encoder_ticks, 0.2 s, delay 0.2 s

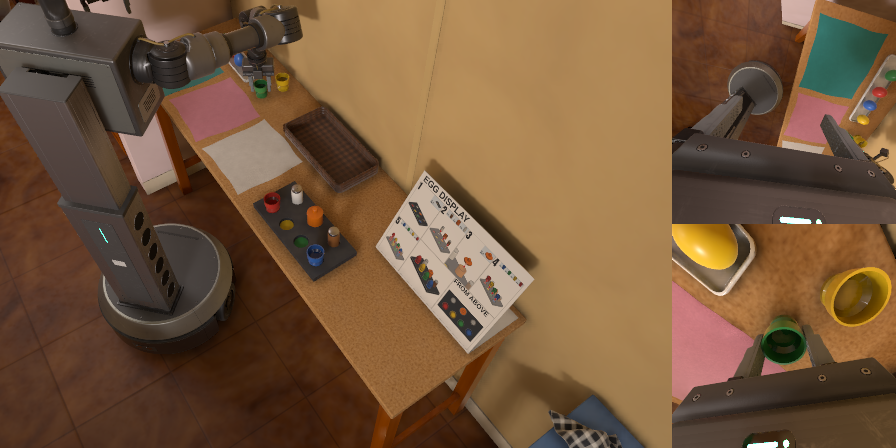R joints 82 41 -111 91 -63 -6 126, 511 -335 35, 0 0 -100, 24 -97 0, 51. L joints 136 13 -118 126 -51 28 -114, 400 106 350, 0 0 -100, 72 -70 0, 110. Torso joints 815. Camera -1042 -934 1486, 57 11 -82, 21 -98 1
2982,2515,780,3086,1326,1976,3481,51,3597,2201,706,3476,1462,2364,755,110,815

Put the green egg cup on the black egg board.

3023,2529,776,3125,1301,1992,3505,48,3598,2201,706,3478,1463,2363,756,110,815
